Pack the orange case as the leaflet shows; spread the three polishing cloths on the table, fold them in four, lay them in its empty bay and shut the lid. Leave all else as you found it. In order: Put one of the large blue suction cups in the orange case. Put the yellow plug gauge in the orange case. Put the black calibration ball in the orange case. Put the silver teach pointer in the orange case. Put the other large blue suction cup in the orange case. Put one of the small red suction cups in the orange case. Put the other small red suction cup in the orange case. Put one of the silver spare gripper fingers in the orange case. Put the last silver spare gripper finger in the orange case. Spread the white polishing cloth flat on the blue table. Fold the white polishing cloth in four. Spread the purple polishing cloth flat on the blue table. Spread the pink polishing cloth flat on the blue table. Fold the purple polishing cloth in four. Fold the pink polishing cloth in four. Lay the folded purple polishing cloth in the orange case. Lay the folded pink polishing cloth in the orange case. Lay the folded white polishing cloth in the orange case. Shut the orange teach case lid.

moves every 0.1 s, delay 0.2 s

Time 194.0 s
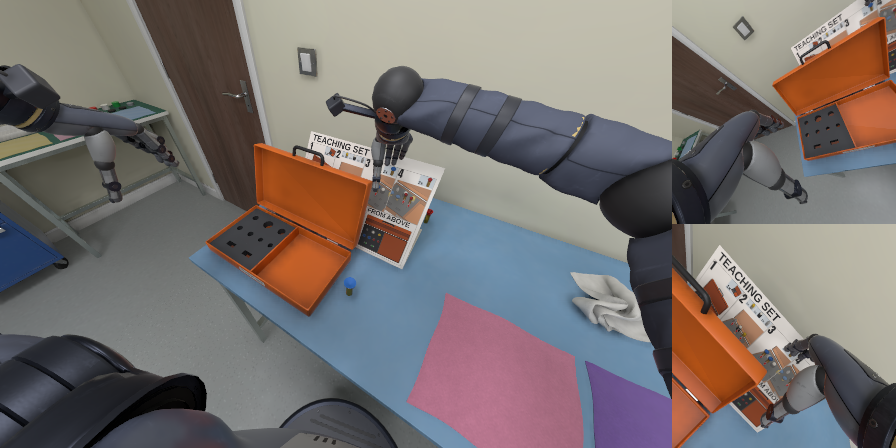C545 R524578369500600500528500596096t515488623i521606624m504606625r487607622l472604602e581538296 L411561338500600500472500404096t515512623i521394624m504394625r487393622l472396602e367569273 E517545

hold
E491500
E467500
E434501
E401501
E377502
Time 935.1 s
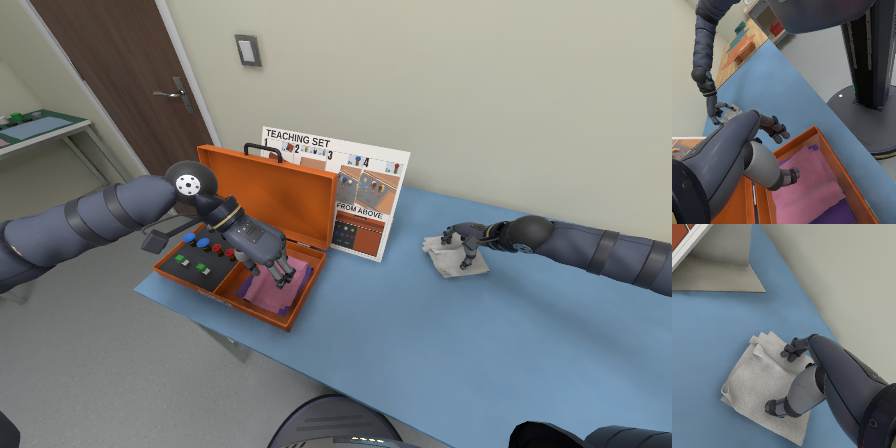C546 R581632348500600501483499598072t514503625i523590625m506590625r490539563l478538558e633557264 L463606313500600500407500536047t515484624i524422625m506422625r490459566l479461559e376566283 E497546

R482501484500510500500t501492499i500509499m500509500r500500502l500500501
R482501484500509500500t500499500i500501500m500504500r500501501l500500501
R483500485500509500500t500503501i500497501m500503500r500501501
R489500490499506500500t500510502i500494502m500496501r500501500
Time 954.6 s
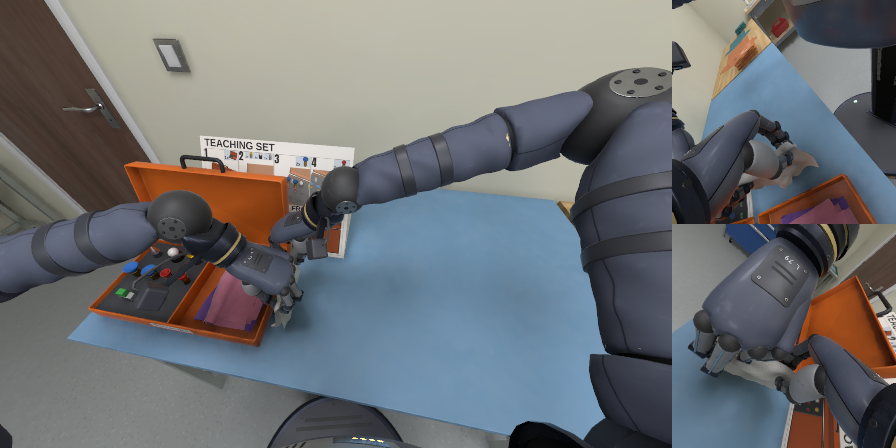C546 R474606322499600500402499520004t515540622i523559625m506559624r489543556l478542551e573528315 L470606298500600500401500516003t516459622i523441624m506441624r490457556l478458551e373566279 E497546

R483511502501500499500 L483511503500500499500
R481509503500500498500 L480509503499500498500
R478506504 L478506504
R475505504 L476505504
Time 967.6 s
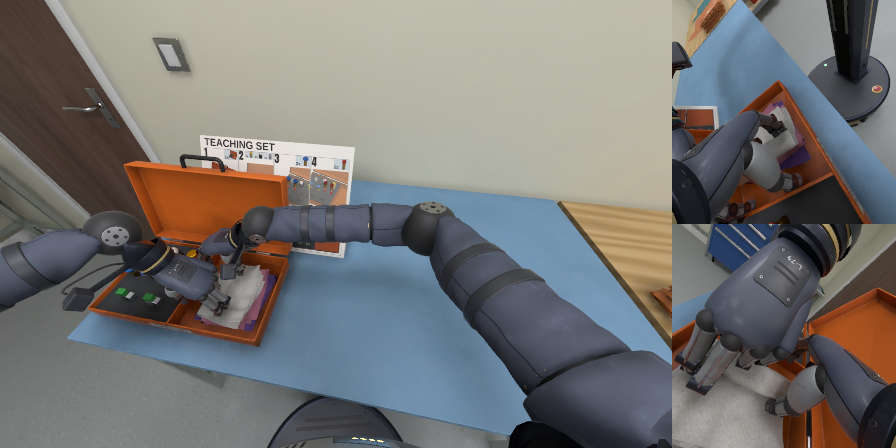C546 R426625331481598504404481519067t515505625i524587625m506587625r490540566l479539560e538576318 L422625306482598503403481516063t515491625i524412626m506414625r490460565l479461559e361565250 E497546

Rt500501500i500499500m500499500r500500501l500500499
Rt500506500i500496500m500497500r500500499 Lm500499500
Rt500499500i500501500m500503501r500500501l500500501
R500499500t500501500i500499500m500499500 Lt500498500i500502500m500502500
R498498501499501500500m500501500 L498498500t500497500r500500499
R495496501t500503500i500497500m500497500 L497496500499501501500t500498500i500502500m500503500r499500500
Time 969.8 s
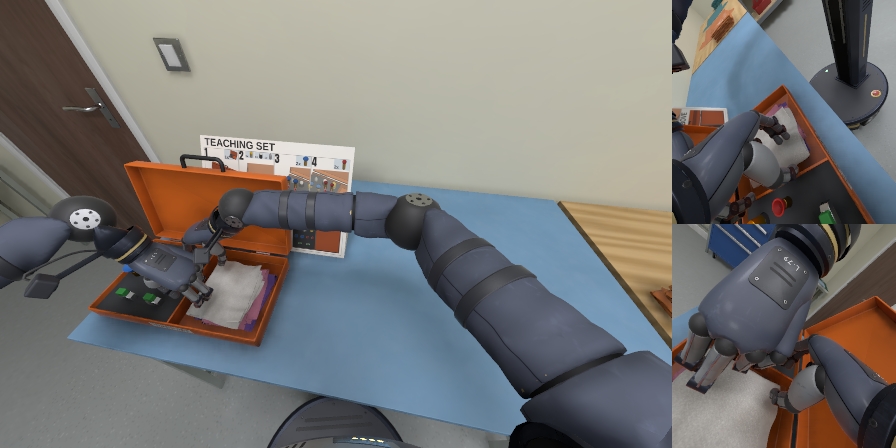C546 R420618332486599502403486520040t515520624i524574625m506575625r490540566l479539559e530570318 L417618307486599502402486517042t515480624i524423625m506424625r490459565l479461559e361562247 E497546

hold
R501499500 L500499500
R501495500e500492500 L500495500e499493501
R500490500e499486500 L500490500e500487500
R500484500e499483500 L500485499e500483500
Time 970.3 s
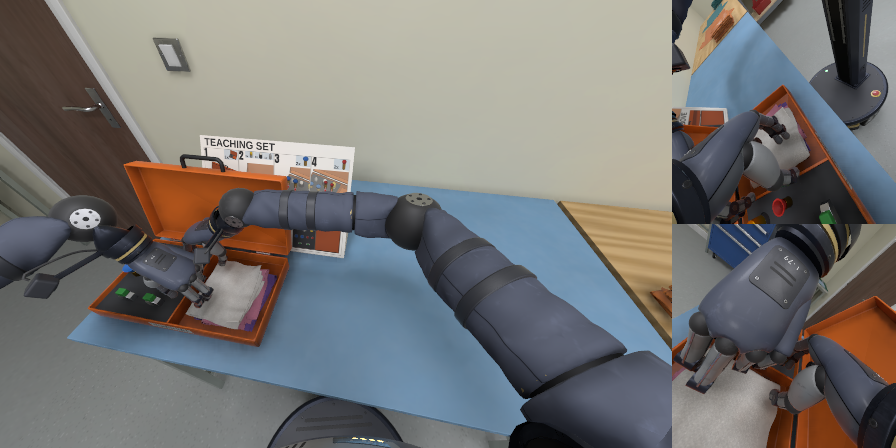C546 R421618332486599502403486520041t515519624i524575625m506575625r490540566l478539559e530570317 L417617307486599502402486517046t515483624i524423625m506423625r490460566l478461559e361562247 E497546

R500481499e499481500 L501480499e500481500
R500476500e500477500 L501475500e500478500
R500472500e500474500 L500472500e500476500
R501471500e500474500 L500472500e500475500
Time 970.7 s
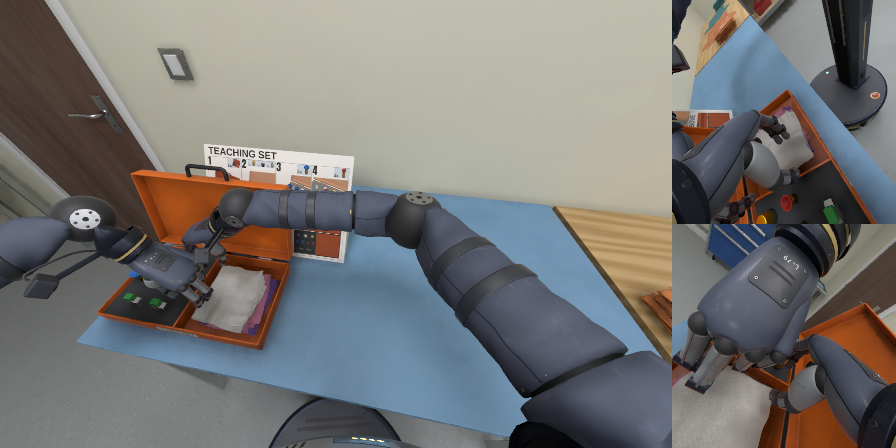C546 R421618332486599502403486520041t515519624i524575625m506575625r490540566l478539559e530571318 L417617307486599502402486517046t515483624i524423625m506423625r490460566l478461559e361563247 E497546

R501475500e500476500 L500475500e500476500
R500477500e499477500 L500476500e500477500
R500477500e499477500 L500477500e500477500
R500477500e499477500 L500478500e500477500
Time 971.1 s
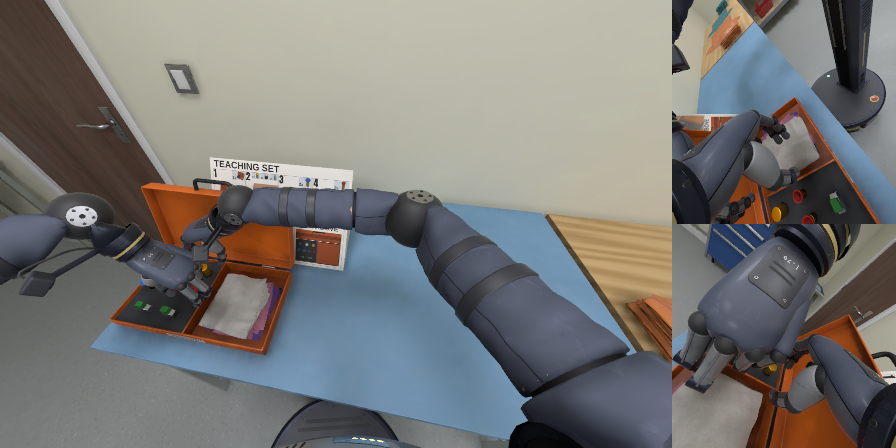C546 R421616332486599502403486520041t515519624i524575625m506575625r490540566l478539559e530570318 L417616307486599502402486517046t515483624i524423625m506423625r490460566l478461559e360563247 E497546

R501478500e500478500 L500478500e500477500
R501478500e500478500 L501477500e500477500
R500477500e499477500 L501477500e500477501
R500478500e499478500 L500478500e500478500
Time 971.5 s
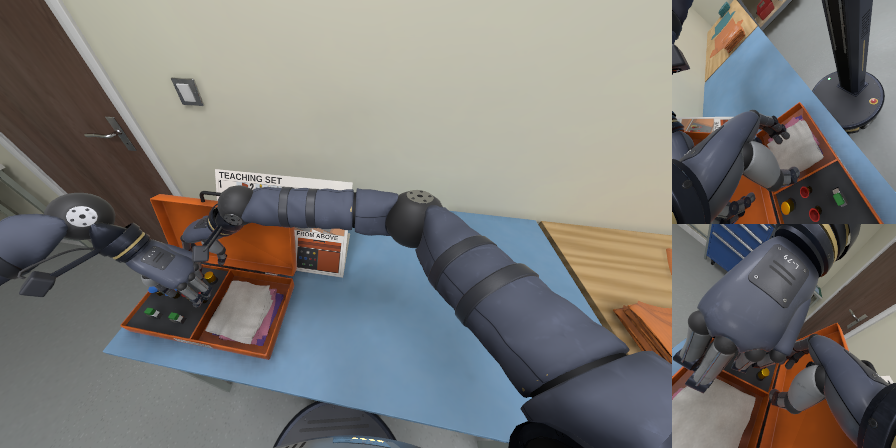C546 R421616332486599502403486520041t515519624i524575625m506575625r490540566l478539559e530570318 L417616307486599502402486517046t515483624i524423625m506423625r490460566l478461559e361563247 E497546

R500478499e499478500 L500479500e500478500
R500477499e500477500 L500478500e500477500
R500477500e499477500 L500477499e500477500
R501478500e499478500 L500477500e500478500
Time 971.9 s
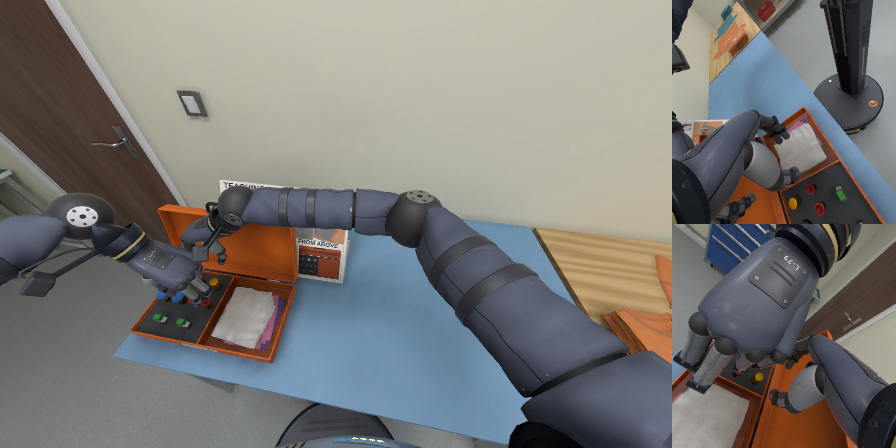C546 R421616332486599502403486520041t515519624i524575625m506575625r490540566l478539559e530570318 L417616307486599502402486517046t515483624i524423625m506423625r490460566l478461559e361563247 E497546

R501477500e500478500 L500477500e500478500
R500477500e500477500 L501477500e500477501
R500479500e499478500 L501479500e500478500
R500483500e499480499 L500483500e500479500
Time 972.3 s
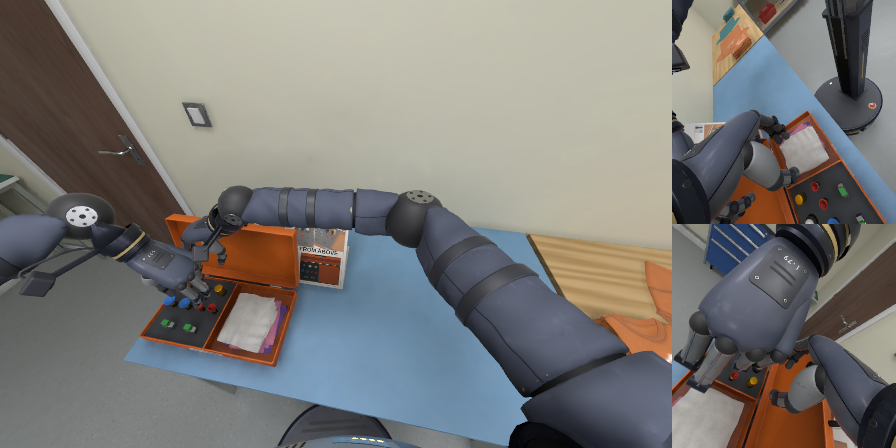C546 R421616332486599502403486520041t515519624i524575625m506575625r490540566l478539559e530570318 L417616307486599502402486517046t515483624i524423625m506423625r490460566l478461559e360563247 E497546

R500488500e499485499 L500488500e500483500
R500494500 L500493499e500490500
hold
R501499500 L500499500
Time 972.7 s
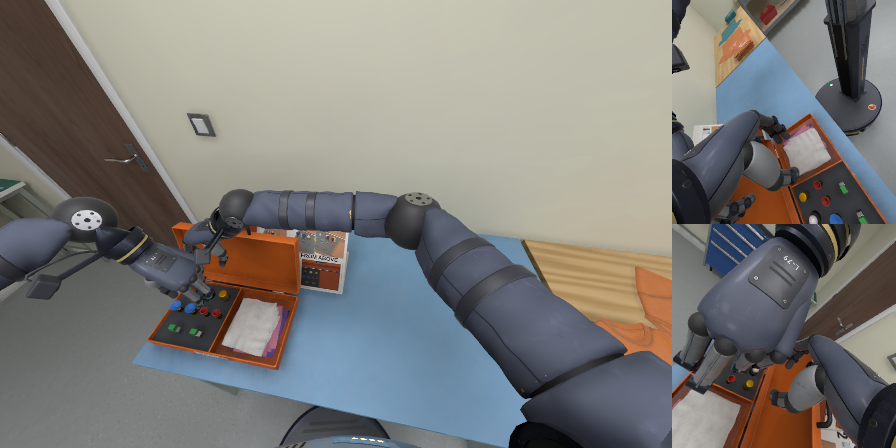C546 R420619332486599502403486520041t515519624i524575625m506575625r490540566l478539559e530571318 L417618307486599502402486517046t515483624i524423625m506423625r490460566l478461559e360563247 E497546

hold
hold
hold
R506499499500500499500t500499500i500501500 L497497502500498499500
R513498498500500498500m500501500 L492494506500496498500t500499500
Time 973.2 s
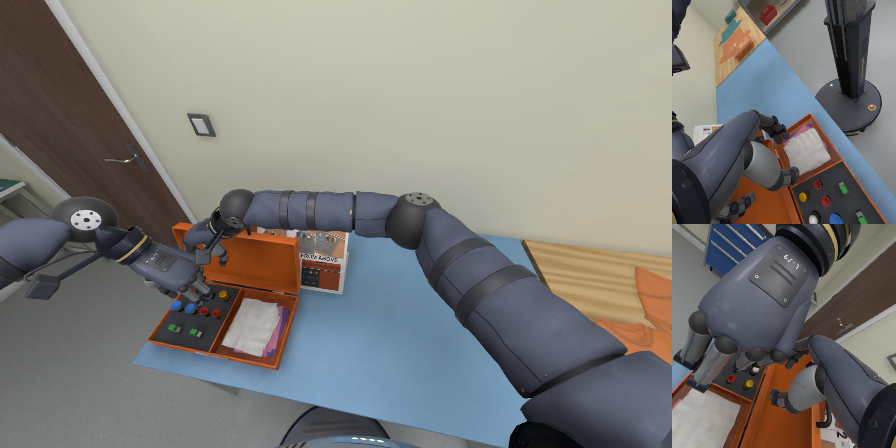C546 R421618332486599502403486520041t515519624i524575625m506575625r490540566l478539559e530570317 L417618307486599502402486517046t515483624i524423625m506423625r490460566l478461559e361562247 E497546

R522498497499501497500 L486490510500493497500i500501500m500501500
R529498495499501497500t500499500i500501500m500502500 L484488512500490496500
R538498494499501496500t500499500m500501500 L486488514500487496500
R543497494499502495500t500498500i500502500m500501500e537491506 L490490516500485496500
